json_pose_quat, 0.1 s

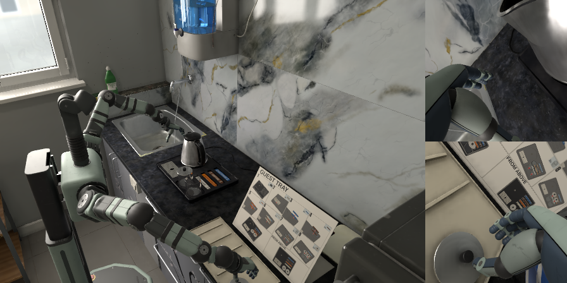R 532 -583 889, -1 0 -100, 98 19 0, 40, tips 13 13 104, 18 65 105, 3 66 105, -11 66 103. L 561 407 941, 0 0 -100, -96 -28 0, 81, tips 12 19 99, 17 -97 101, 3 -98 100, -11 -99 97. Base. Camera 162 -1299 1928, 30 81 -50, 93 -36 -3
{"right": {"position": [0.532, -0.583, 0.889], "rotation": [0.003, -0.636, -0.772, 0.000], "gripper": 0.040, "thumb": [0.013, 0.013, 0.104], "index": [0.018, 0.065, 0.105], "middle": [0.003, 0.066, 0.105], "ring": [-0.011, 0.066, 0.103]}, "left": {"position": [0.561, 0.407, 0.941], "rotation": [0.001, -0.801, 0.598, 0.001], "gripper": 0.081, "thumb": [0.012, 0.019, 0.099], "index": [0.017, -0.097, 0.101], "middle": [0.003, -0.098, 0.100], "ring": [-0.011, -0.099, 0.097]}, "base": [0.000, 0.000, 0.000]}

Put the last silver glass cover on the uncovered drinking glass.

{"right": {"position": [0.531, -0.581, 0.890], "index": [0.018, 0.065, 0.106], "ring": [-0.010, 0.066, 0.103]}, "left": {"gripper": 0.080, "thumb": [0.013, 0.019, 0.099], "index": [0.017, -0.100, 0.098]}}
